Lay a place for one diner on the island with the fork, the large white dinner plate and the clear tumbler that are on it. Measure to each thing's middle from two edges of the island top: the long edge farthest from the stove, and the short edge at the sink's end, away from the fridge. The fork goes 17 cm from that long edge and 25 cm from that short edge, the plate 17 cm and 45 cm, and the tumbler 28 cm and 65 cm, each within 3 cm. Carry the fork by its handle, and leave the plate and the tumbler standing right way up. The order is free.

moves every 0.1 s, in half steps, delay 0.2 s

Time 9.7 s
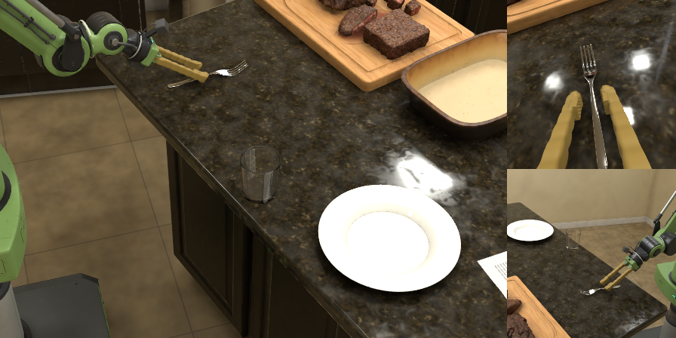C544 R478798642573561530538500408026e345663573

R506438441499518503540
R527454424499528503540
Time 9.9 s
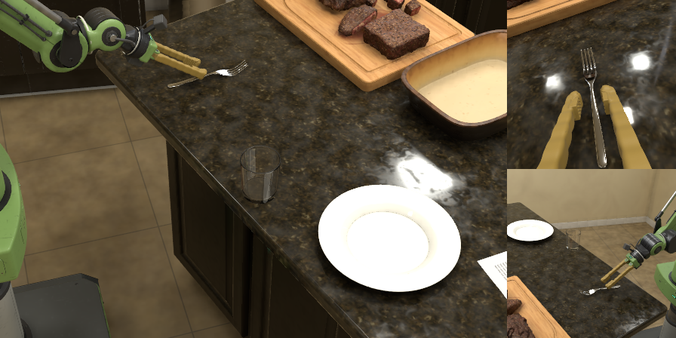C544 R477793641573562530538500407026e338663569

R542472412499534503540
R551480407497538503540
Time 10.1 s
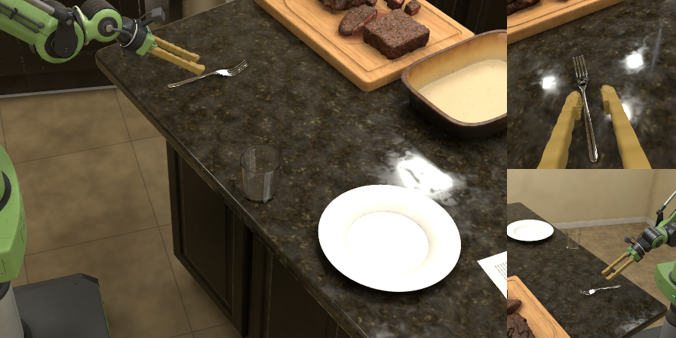C544 R477787635574563525532500405026e329665565

R550480403497540503540
R546480403498540501540
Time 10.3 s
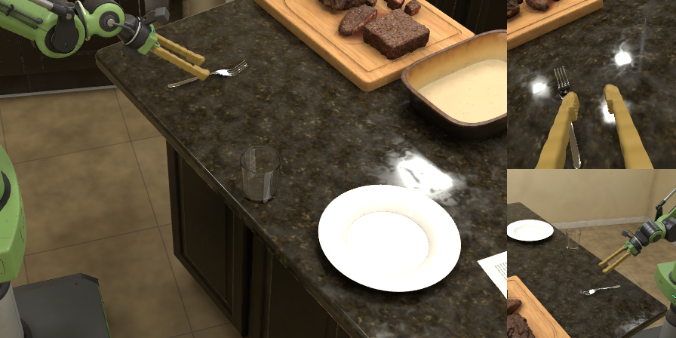C544 R481784626575564516521500402039e326665565

R545482401498540501539
R537482397497542499500
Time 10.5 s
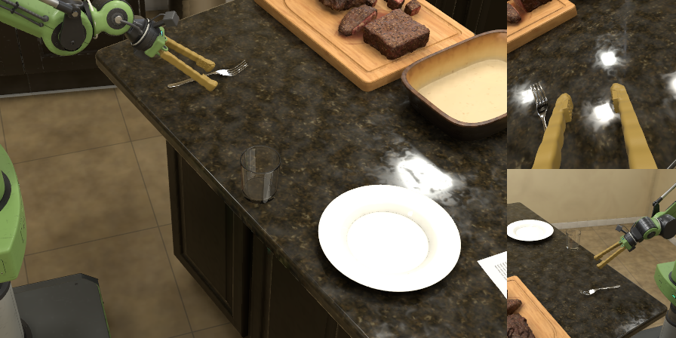C544 R487782616575566505507500400057e327665566

R533482396497542497500
R528482394496542495500
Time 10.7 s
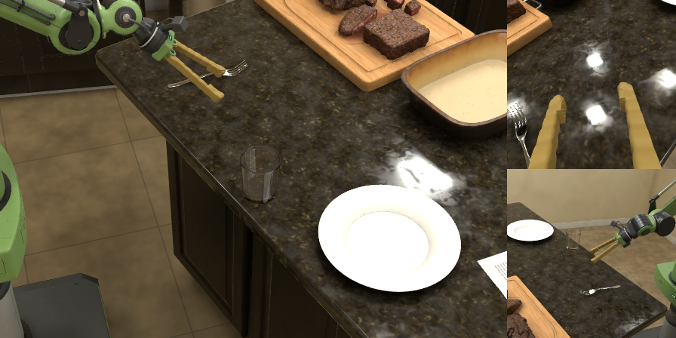C544 R491780606575566495494500400075e328664568

R521480392496542495500
R517480393496542493500
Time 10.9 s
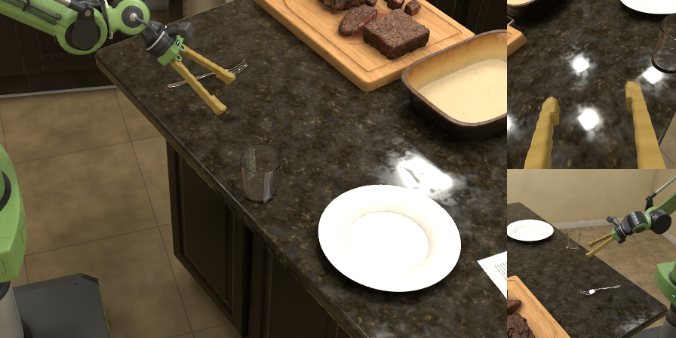C544 R495779596574566484479499402093e330664569

R513482394496540493500
R510484404495538491500
